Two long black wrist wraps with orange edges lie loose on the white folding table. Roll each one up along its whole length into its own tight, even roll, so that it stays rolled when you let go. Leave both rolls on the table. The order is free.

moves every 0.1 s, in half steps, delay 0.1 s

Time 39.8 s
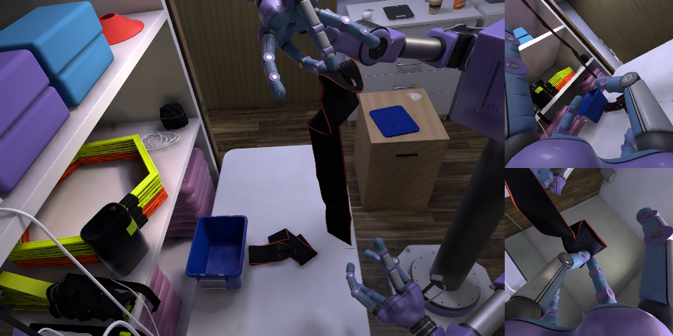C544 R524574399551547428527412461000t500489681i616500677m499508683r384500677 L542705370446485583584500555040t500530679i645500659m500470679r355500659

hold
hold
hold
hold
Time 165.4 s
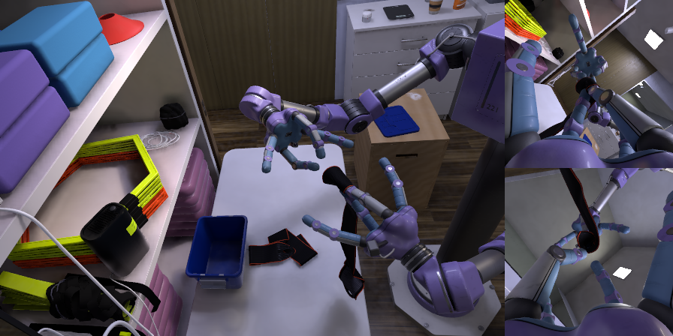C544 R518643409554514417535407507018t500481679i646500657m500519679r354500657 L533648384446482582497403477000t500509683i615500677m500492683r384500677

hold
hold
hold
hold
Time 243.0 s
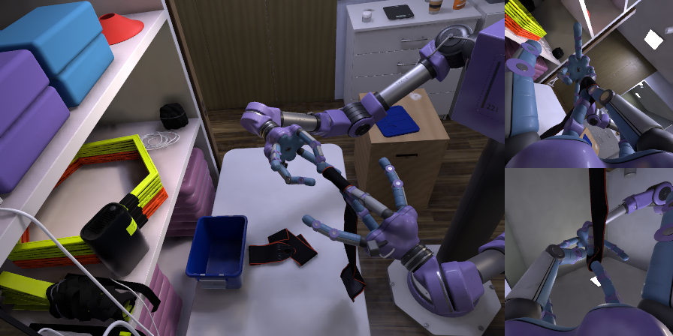C544 R517655408554514417561426528020t500480679i646500657m500520679r354500657 L533648385446482582497403477000t500509683i615500677m500492683r384500677

hold
hold
hold
hold
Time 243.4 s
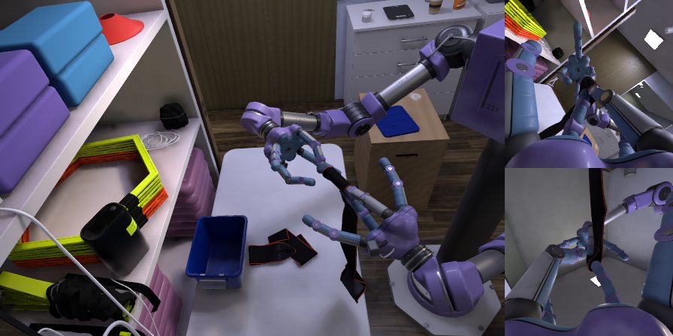C544 R517655408554514417561426528020t500480679i646500657m500520679r354500657 L533648385446482582497403477000t500509683i615500677m500492683r384500677

hold
hold
hold
hold
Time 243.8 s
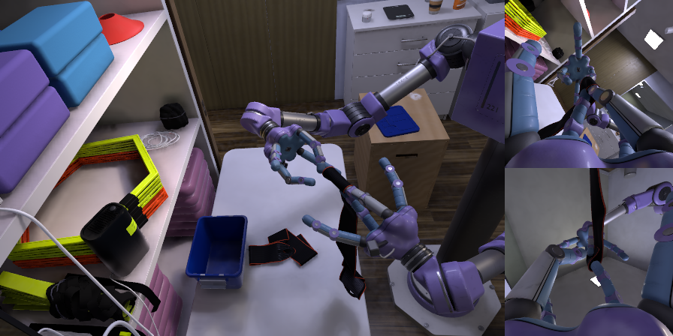C544 R517655408554514417561426528020t500480679i646500657m500520679r354500657 L533648385446482582497403477000t500509683i615500677m500492683r384500677

hold
hold
hold
hold
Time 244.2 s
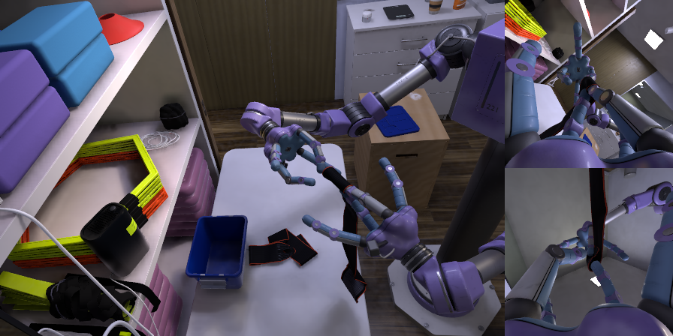C544 R517655408554514417561426528020t500480679i646500657m500520679r354500657 L533648385446482582497403477000t500509683i615500677m500492683r384500677

hold
hold
hold
hold
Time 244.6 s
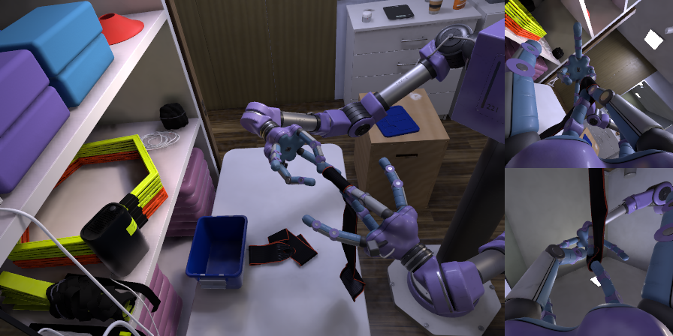C544 R517655408554514417561426528020t500480679i646500657m500520679r354500657 L533648385446482582497403477000t500509683i615500677m500492683r384500677

hold
hold
hold
hold
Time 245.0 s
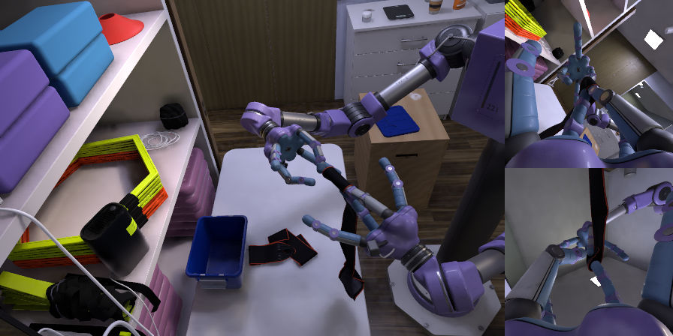C544 R517655408554514417561426528020t500480679i646500657m500520679r354500657 L533648385446482582497403477000t500509683i615500677m500492683r384500677

hold
hold
hold
hold
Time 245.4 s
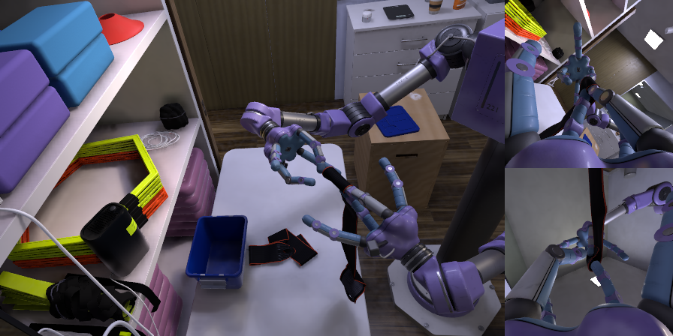C544 R517655408554514417561426528020t500480679i646500657m500520679r354500657 L533648385446482582497403477000t500509683i615500677m500492683r384500677

hold
hold
hold
hold
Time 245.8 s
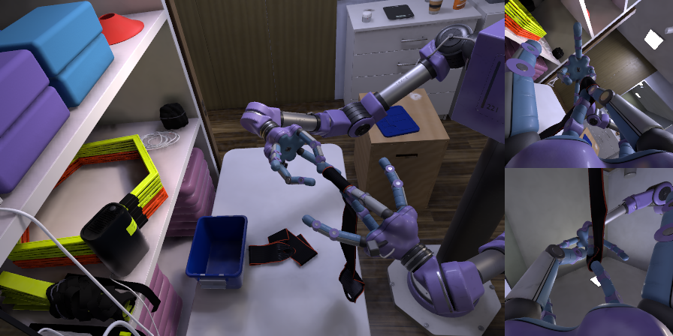C544 R517655408554514417561426528020t500480679i646500657m500520679r354500657 L533648385446482582497403477000t500509683i615500677m500492683r384500677

hold
hold
hold
hold
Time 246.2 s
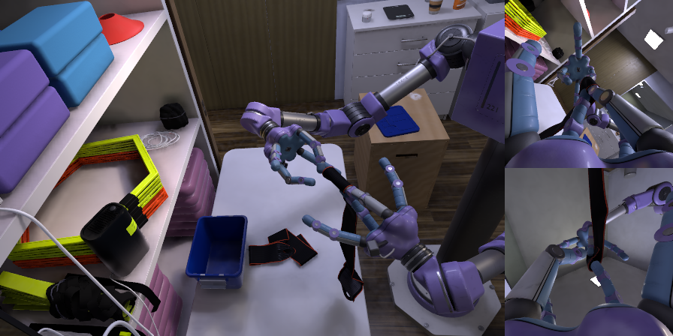C544 R517655408554514417561426528020t500480679i646500657m500520679r354500657 L533648384446482582497403477000t500509683i615500677m500492683r384500677

hold
hold
hold
hold
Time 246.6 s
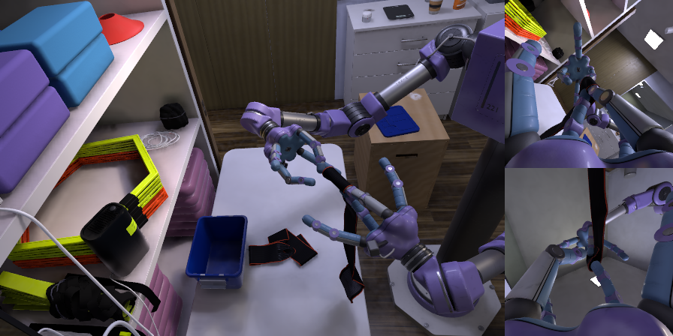C544 R517655408554514417561426528020t500480679i646500657m500520679r354500657 L533648385446482582497403477000t500509683i615500677m500492683r384500677

hold
hold
hold
hold
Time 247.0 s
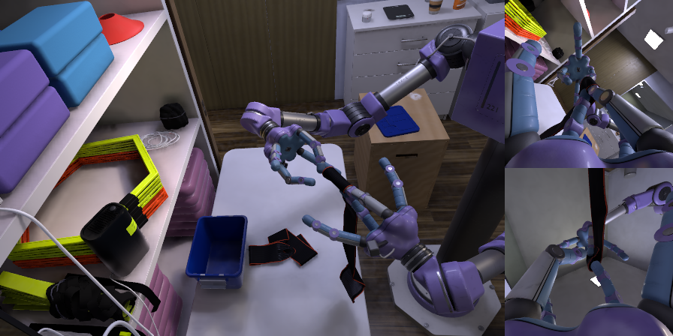C544 R517655408554514417561426528020t500480679i646500657m500520679r354500657 L533648385446482582497403477000t500509683i615500677m500492683r384500677

hold
hold
hold
hold
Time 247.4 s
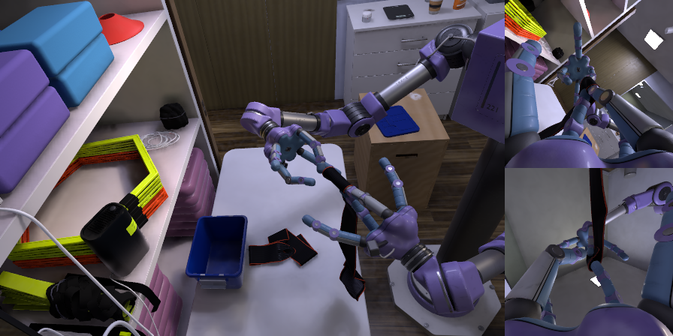C544 R517655408554514417561426528020t500480679i646500657m500520679r354500657 L533648385446482582497403477000t500509683i615500677m500492683r384500677

hold
hold
hold
hold
hold
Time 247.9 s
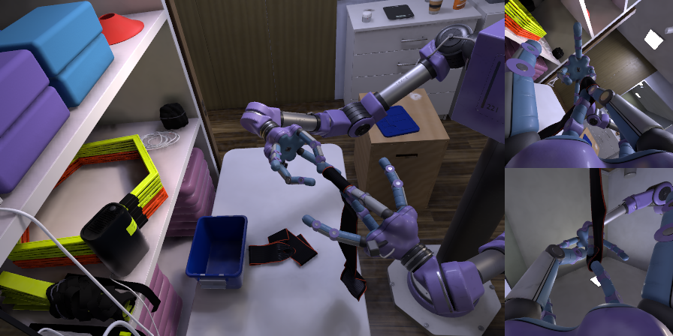C544 R517655408554514417561426528020t500480679i646500657m500520679r354500657 L533648385446482582497403477000t500509683i615500677m500492683r384500677

hold
hold
hold
hold
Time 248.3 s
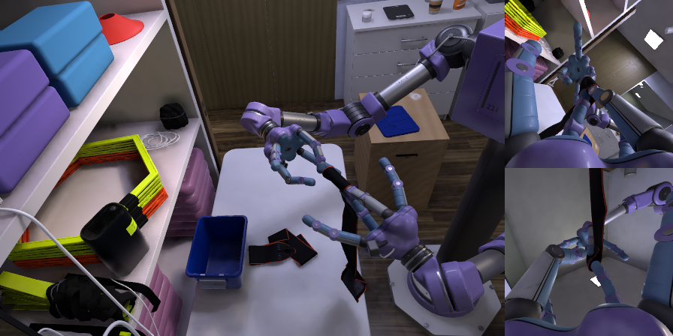C544 R517655408554514417561426528020t500480679i646500657m500520679r354500657 L533648385446482582497403477000t500509683i615500677m500492683r384500677

hold
hold
hold
hold
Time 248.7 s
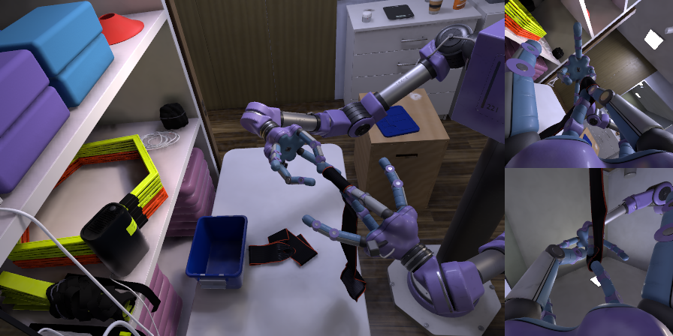C544 R517655408554514417561426528020t500480679i646500657m500520679r354500657 L533648385446482582497403477000t500509683i615500677m500492683r384500677

hold
hold
hold
hold
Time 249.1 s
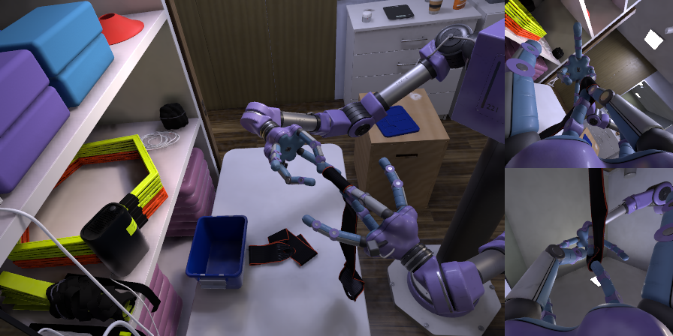C544 R517655408554514417561426528020t500480679i646500657m500520679r354500657 L533648385446482582497403477000t500509683i615500677m500492683r384500677

hold
hold
hold
hold
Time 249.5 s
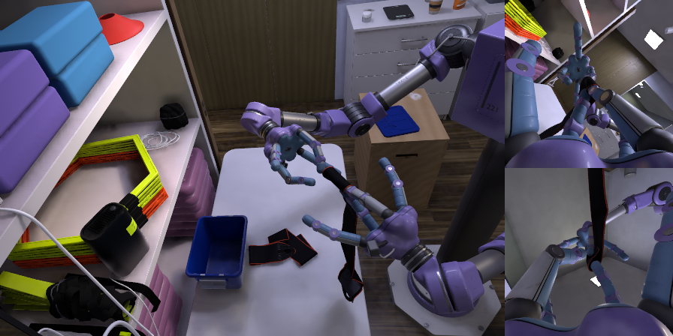C544 R517655408554514417561426528020t500480679i646500657m500520679r354500657 L533648385446482582497403477000t500509683i615500677m500492683r384500677

hold
hold
hold
hold
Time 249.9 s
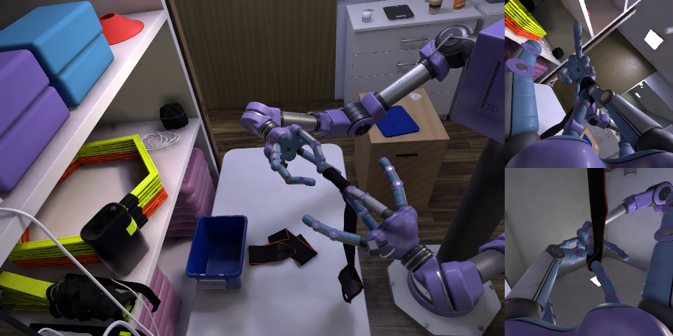C544 R517655408554514417561426528020t500480679i646500657m500520679r354500657 L533648385446482582497403477000t500509683i615500677m500492683r384500677

hold
R503490490487496519500t500501500m500499500
R508482479477494536500t500504498i497500503m500494497r502500502
R514482471479496534500t500501499i499500500m500498499r501500500
R516490471486498521500t500503498i498500502m500495497r502500502
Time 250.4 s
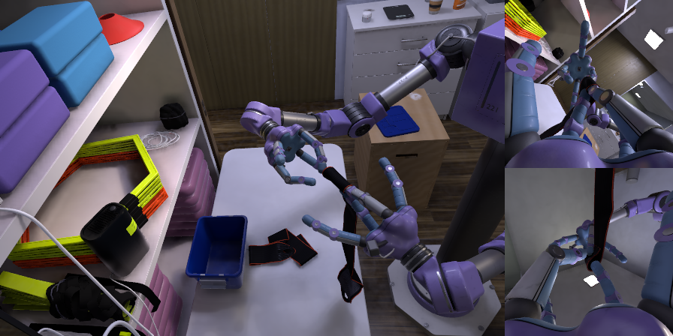C544 R518654406554514417569437535018t500481678i646500658m500518678r354500658 L533648384446482582497403477000t500509683i615500677m500492683r384500677

R516496473493498511500t500505498i494500505m500493497r506500505
R518500475i493500506r508500506
R521504480500500498500i491500507m500495498r509500507
R523508490502502496500t500497503i506500494m500506504r493500494
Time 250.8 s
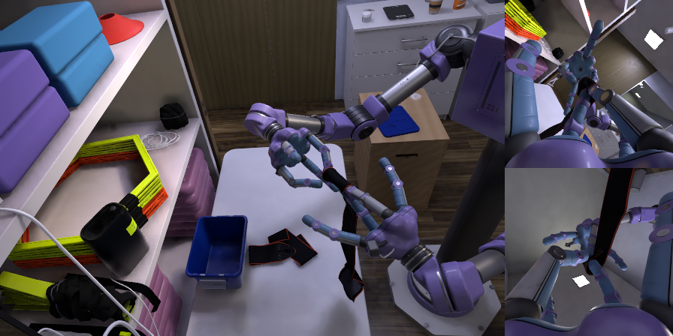C544 R521652400554514417575447540005t500486676i640500663m500511675r361500664 L533648385446482582497403477000t500509683i615500677m500492683r384500677

R522512498504502494500t500497502i508500493m500504503r492500493
R518514505506500494500t500495503i510500492m500507504r491500492
R515514507t500499501m500503502
R511508507
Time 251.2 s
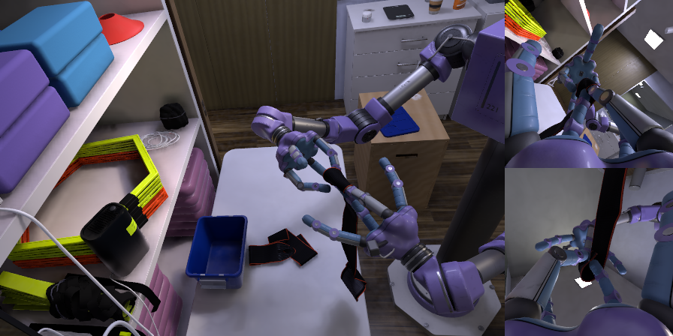C544 R526655399554514417573443538011t500484678i644500659m500515678r357500660 L533648384446482582497403477000t500509683i615500677m500492683r384500677

R506506504
R502502502
hold
hold
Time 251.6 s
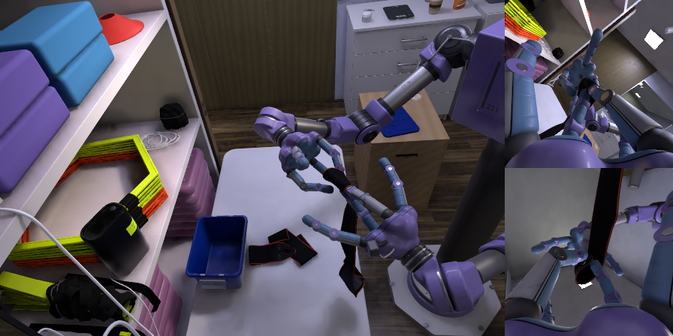C544 R527656400554514417573443538014t500483679i646500658m500517679r354500658 L533648384446482582497403477000t500509683i615500677m500492683r384500677

hold
hold
hold
hold
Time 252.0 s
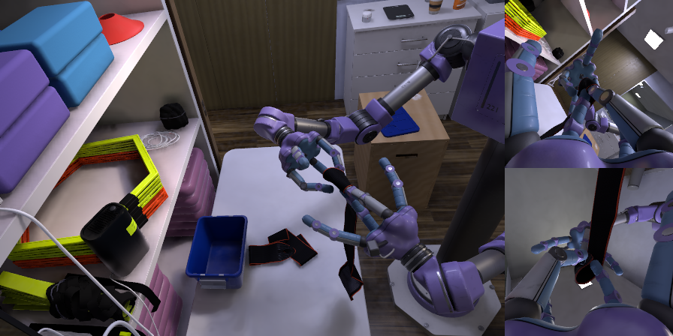C544 R527656400554514417573443538014t500483679i646500658m500517679r354500657 L533648384446482582497403477000t500509683i615500677m500492683r384500677

hold
hold
hold
hold
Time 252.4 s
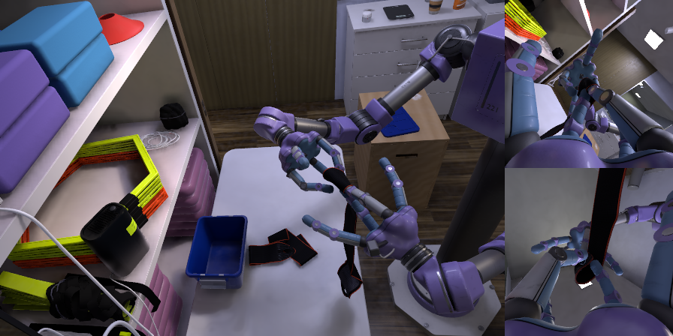C544 R527656400554514417573443538014t500483679i646500658m500517679r354500657 L533648385446482582497403477000t500509683i615500677m500492683r384500677

hold
hold
hold
hold
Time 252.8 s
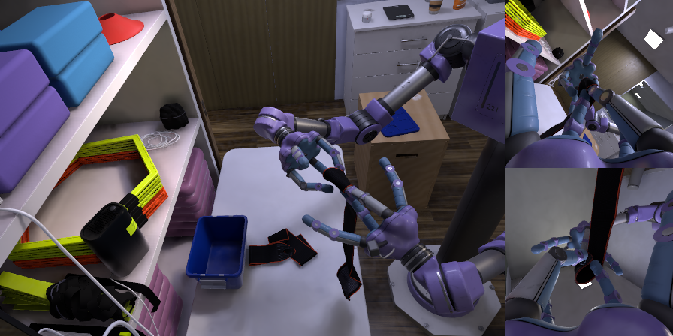C544 R527656400554514417573443538014t500483679i646500658m500517679r354500657 L533648385446482582497403477000t500509683i615500677m500492683r384500677

hold
hold
hold
hold
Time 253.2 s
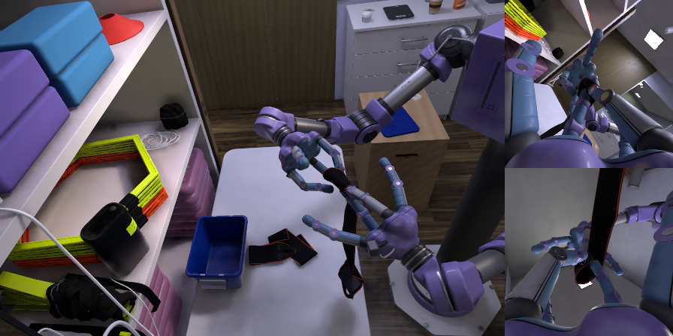C544 R527656400554514417573443538014t500483679i646500658m500517679r354500657 L533648385446482582497403477000t500509683i615500677m500492683r384500677

hold
hold
hold
hold
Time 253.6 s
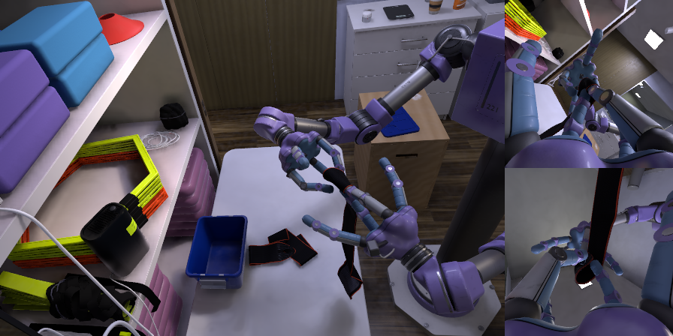C544 R527656400554514417573443538014t500483679i646500658m500517679r354500657 L533648385446482582497403477000t500509683i615500677m500492683r384500677

hold
hold
hold
hold
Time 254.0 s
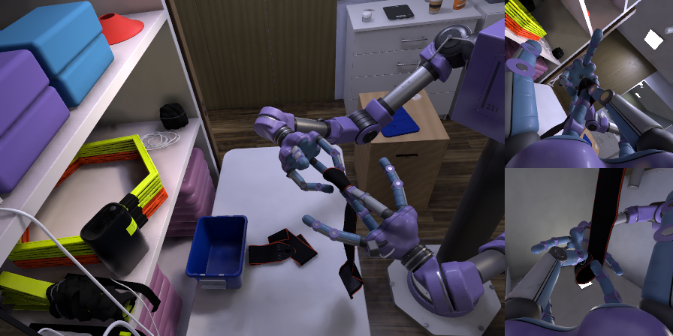C544 R527656400554514417573443538014t500483679i646500658m500517679r354500657 L533648385446482582497403477000t500509683i615500677m500492683r384500677

hold
hold
hold
hold
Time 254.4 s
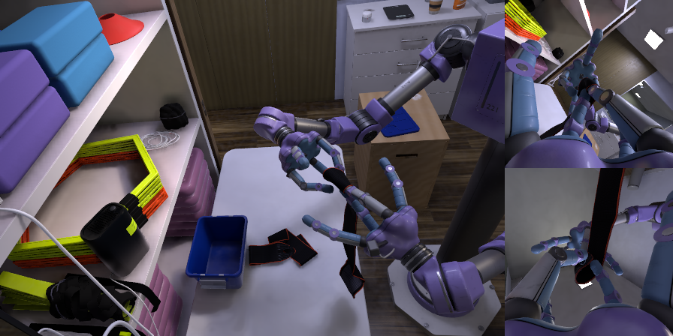C544 R527656400554514417573443538014t500483679i646500658m500517679r354500657 L533648384446482582497403477000t500509683i615500677m500492683r384500677

hold
hold
hold
R498496496
R496492494
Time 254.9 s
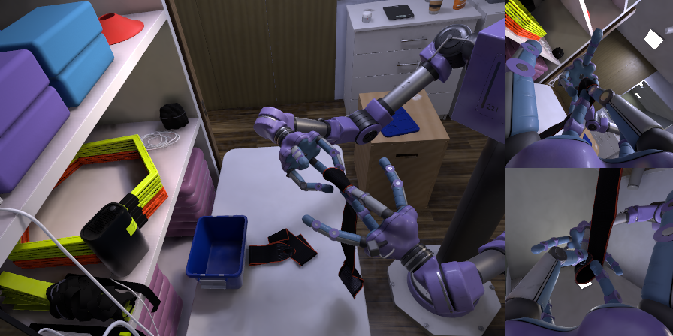C544 R527656400554514417573443538014t500483679i646500658m500517679r354500657 L533648384446482582497403477000t500509683i615500677m500492683r384500677

hold
hold
R500500500
hold
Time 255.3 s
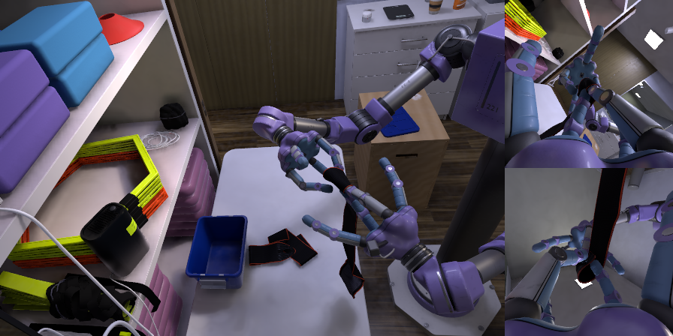C544 R527655399554514417573443538014t500483679i646500658m500517679r354500657 L533648384446482582497403477000t500509683i615500677m500492683r384500677

hold
hold
hold
hold
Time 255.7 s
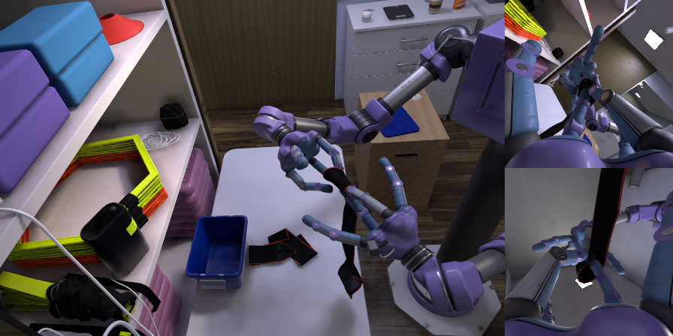C544 R527655399554514417573443538014t500483679i646500658m500517679r354500657 L533648385446482582497403477000t500509683i615500677m500492683r384500677

hold
hold
R498500502t500505500m500495500
R496500502
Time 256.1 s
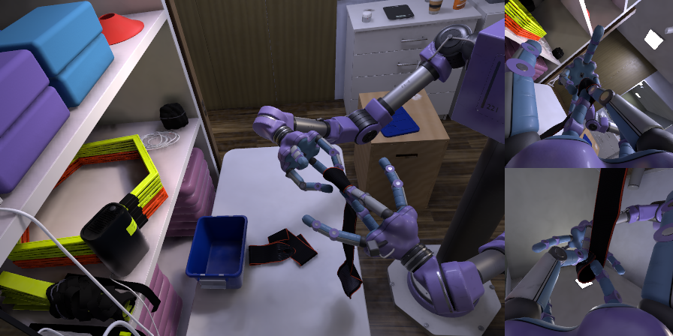C544 R527655399554514417573443538014t500483679i646500658m500517679r354500657 L533648385446482582497403477000t500509683i615500677m500492683r384500677

R496498502t500505500m500494500
R496498502t500505500m500494499
R496498504t500505500m500494499
R496500504t500505500m500493501
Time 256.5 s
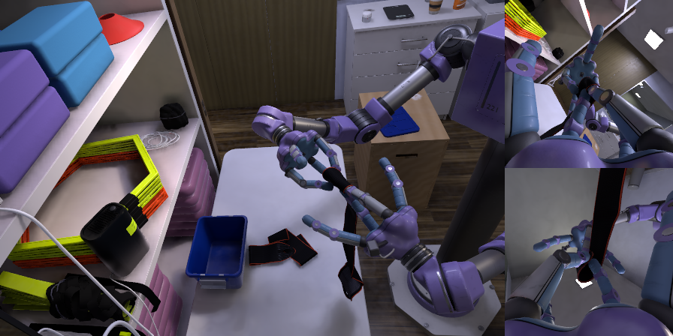C544 R526654400554514417573443538002t500489679i646500658m500511679r354500657 L533648384446482582497403477000t500509683i615500677m500492683r384500677

Rt500506500m500492501
Rt500508500m500490499
Rt500507498i499500501m500489496r501500501
Rt500510493i496500503m500482492r505500504
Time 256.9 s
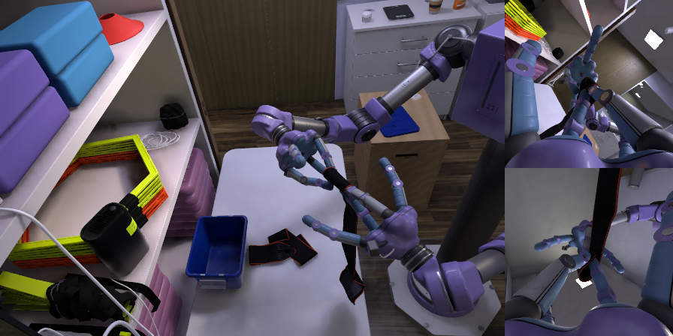C544 R526654400554514417573443538000t500491682i646500658m500511684r354500657 L533648384446482582497403477000t500509683i615500677m500492683r384500677

Rt500512491i493500506m500478489r508500506
Ri492500506r508500506
Ri492500506r508500506
Rt500515492i492500506r508500506
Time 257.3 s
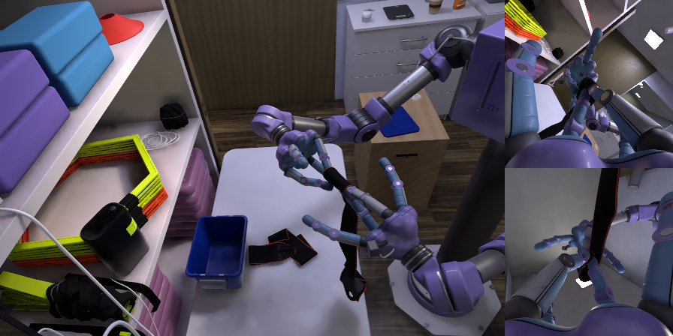C544 R526654400554514417573443538000t500489682i640500663m500507683r361500663 L533648384446482582497403477000t500509683i615500677m500492683r384500677

Ri492500505r508500505
Ri492500505r508500505
Ri492500505r508500505
Ri492500505r507500504
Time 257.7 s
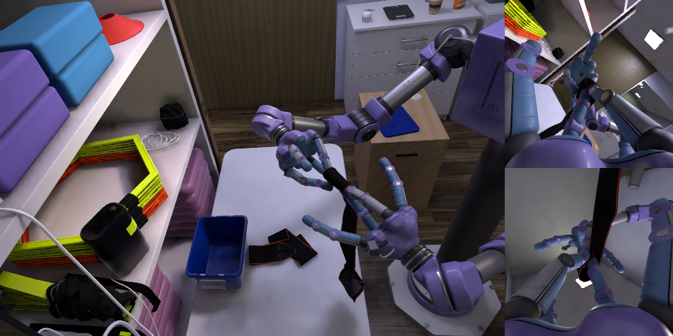C544 R526654400554514417573443538000t500489682i630500669m500507682r370500669 L533648384446482582497403477000t500509683i615500677m500492683r384500677

Ri491500505r507500504
Ri492500504r507500504
Rr506500503
Ri495500502r506500503
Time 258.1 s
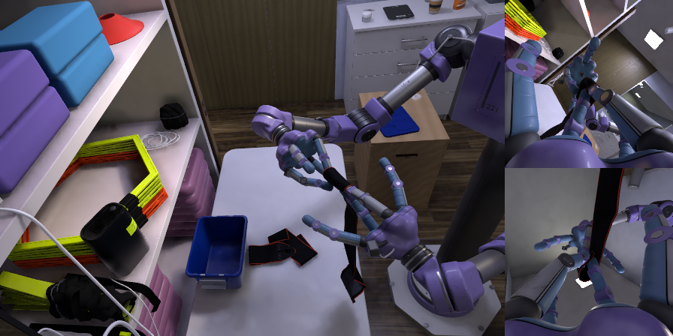C544 R526654400554514417573443538000t500489682i620500675m500507682r379500674 L533648384446482582497403477000t500509683i615500677m500492683r384500677

hold
hold
hold
hold
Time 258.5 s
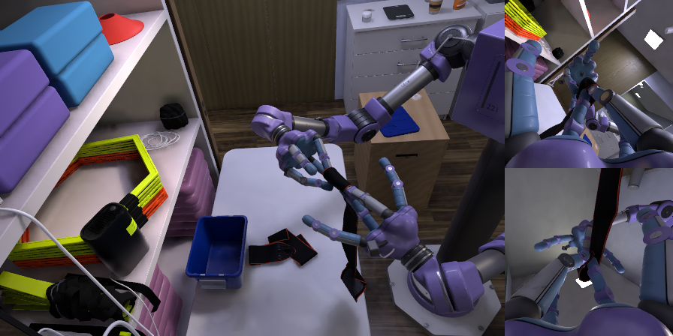C544 R526654400554514417573443538000t500489682i616500677m500507682r384500677 L533648384446482582497403477000t500509683i615500677m500492683r384500677

hold
hold
hold
hold
R498498500513504481500
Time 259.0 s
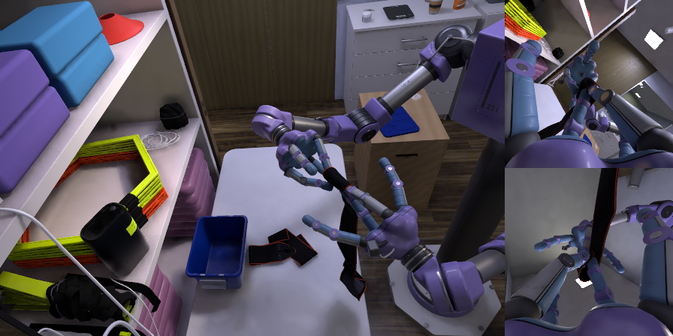C544 R526654400554514417573443538000t500489682i616500677m500507682r384500677 L533648384446482582497403477000t500509683i615500677m500492683r384500677

R498496500525508460500
R498494502538510443500
R498494502547512430500
R498490502550512424500
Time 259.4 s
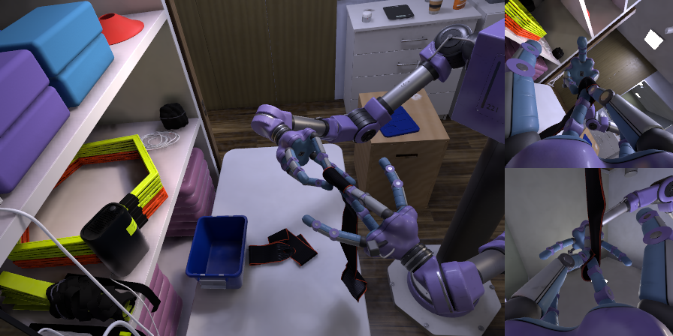C544 R525654401554514417557421524000t500489682i616500677m500507682r384500677 L533648385446482582497403477000t500509683i615500677m500492683r384500677

R500490502550512422500
R500488502550512422500
R500488500550512422500
R500486500550512422500
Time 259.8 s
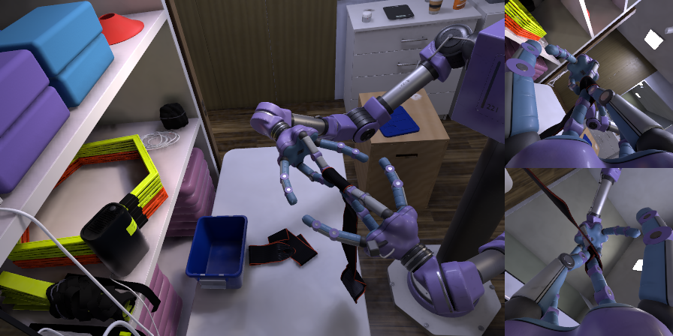C544 R525652401554514417504401486000t500489682i616500677m500507682r384500677 L533648385446482582497403477000t500509683i615500677m500492683r384500677

R500486500550512422500
R498486502550512424500
R498484500550512424500
R498482500550512422500
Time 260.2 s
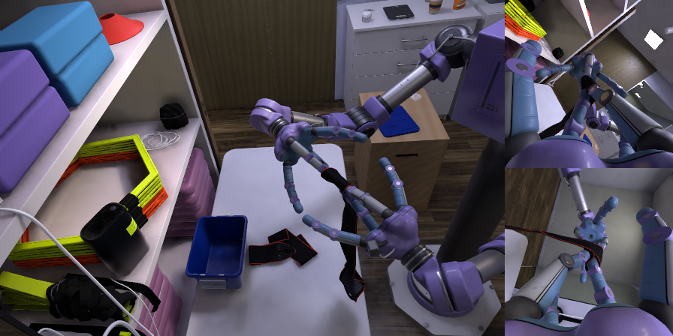C544 R525649401554513417450426455000t500489682i616500677m500507682r384500677 L533648385446482582497403477000t500509683i615500677m500492683r384500677

R498482498552512422500
R496486498552512422500
R498488498550514422500
R498490498552514422500
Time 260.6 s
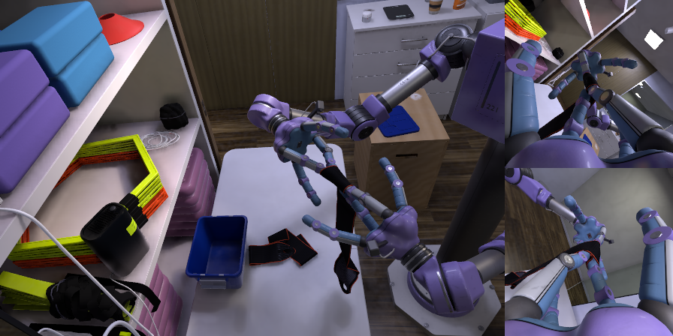C544 R524645401554514417418486444000t500489682i616500677m500507682r384500677 L533648384446482582497403477000t500509683i615500677m500492683r384500677

R498492498550514422500
R500494498543510432500
R500496500532508449500
R498498500518504473500
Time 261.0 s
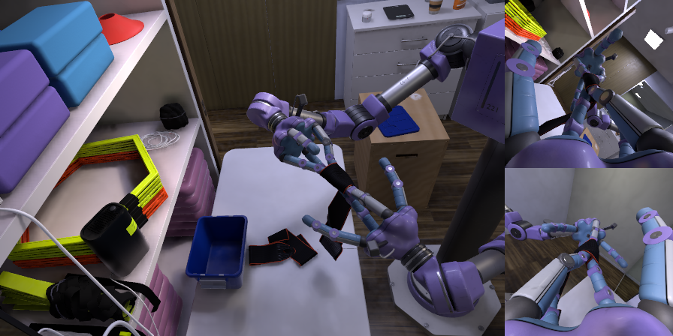C544 R524644401554513417424549458000t500489682i616500677m500507682r384500677 L533648384446482582497403477000t500509683i615500677m500492683r384500677

hold
R500500500
hold
hold
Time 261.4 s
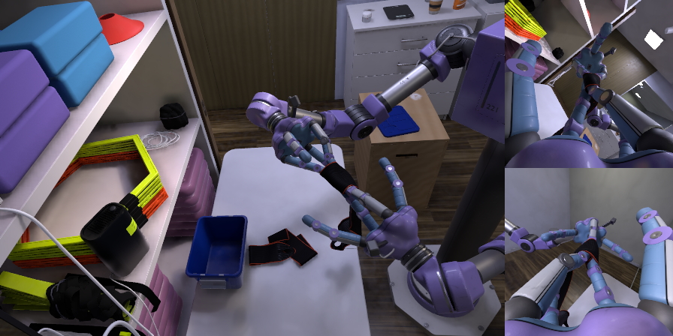C544 R524643401554513417430561464000t500489682i616500677m500507682r384500677 L533648384446482582497403477000t500509683i615500677m500492683r384500677

hold
hold
hold
R500500500502502500500
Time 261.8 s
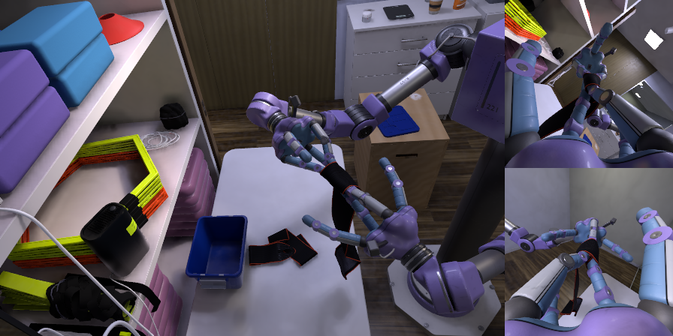C544 R524643401554513417429561464000t500489682i616500677m500507682r384500677 L533648384446482582497403477000t500509683i615500677m500492683r384500677

hold
hold
hold
hold
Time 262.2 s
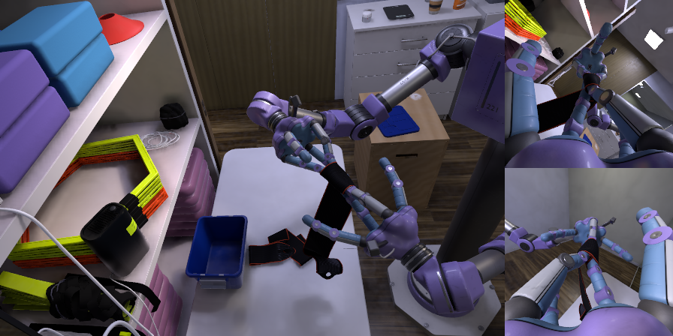C544 R524643401553514417429561465000t500489682i616500677m500507682r384500677 L533648384446482582497403477000t500509683i615500677m500492683r384500677

hold
hold
hold
hold
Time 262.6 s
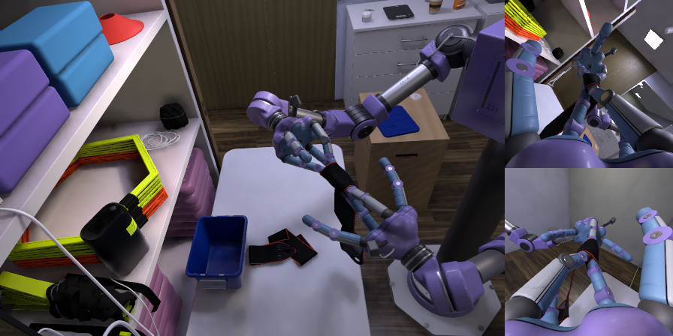C544 R524643401553514417429561465000t500489682i616500677m500507682r384500677 L533648384446482582497403477000t500509683i615500677m500492683r384500677

hold
hold
hold
hold
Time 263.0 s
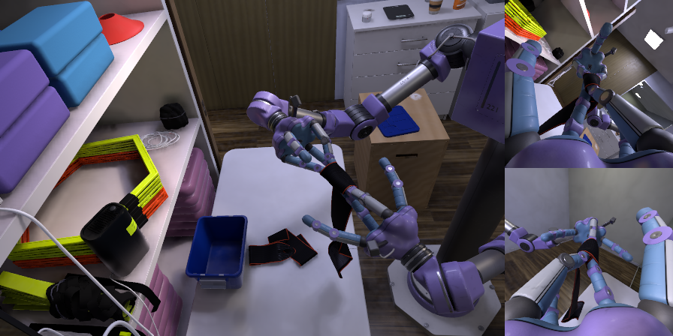C544 R524643401553514417429561465000t500489682i616500677m500507682r384500677 L533648384446482582497403477000t500509683i615500677m500492683r384500677

hold
hold
hold
hold
